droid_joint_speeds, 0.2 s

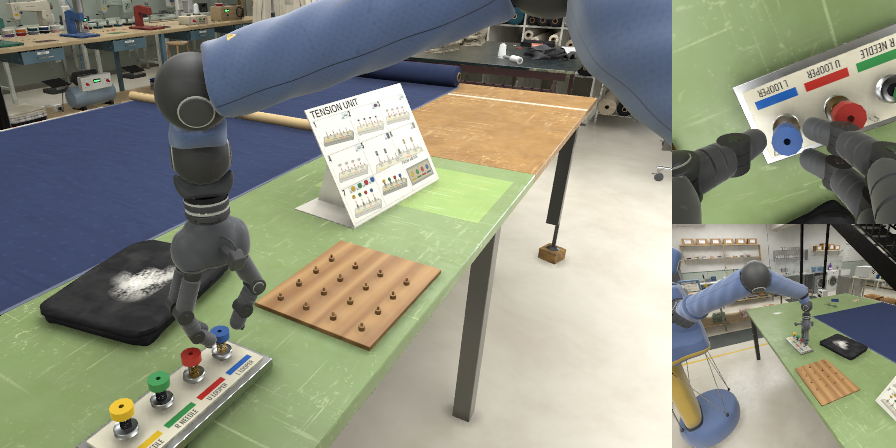R joints -48 127 34 96 -67 21 71, 755 -556 937, -1 0 -100, 58 81 0, 30, tips 0 -27 177, 15 25 178, -15 25 178. Torso joints 616. Base. Camera 358 16 1422, 31 -85 -43, -94 -35 0

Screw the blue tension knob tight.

[0.10, 0.10, -0.21, 0.01, 0.16, 0.08, -1.83, 0.81, 0.000, 0.000, 0.000, 0.000, 0.000, 0.000, 0.000, 0.000, 0.000, -0.002, 0.000, 0.000, 0.00]
